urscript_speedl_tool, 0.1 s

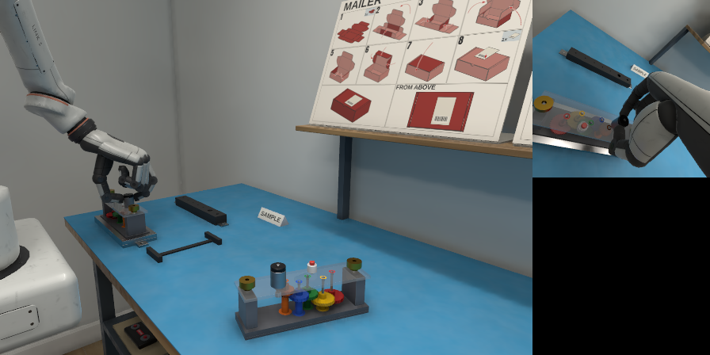R -339 277 916, 3 100 1, 92 -3 40, 9, tips 25 45 154, 25 85 157, 9 64 89, -14 61 79, -31 59 73. Base. Camera 361, 0 23 97, 100 1 0

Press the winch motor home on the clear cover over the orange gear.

speedl(in_tool([0.000, 0.003, -0.054, 0.00, 0.00, 0.00]), a=5)
rq_move(236)
set_thumb([-0.001, -0.021, 0.002])
set_index([0.000, 0.009, 0.003])
set_middle([0.000, 0.000, 0.000])
set_ring([0.000, 0.000, 0.000])
set_little([0.000, 0.000, 0.000])
set_base([0.000, 0.000, 0.00])
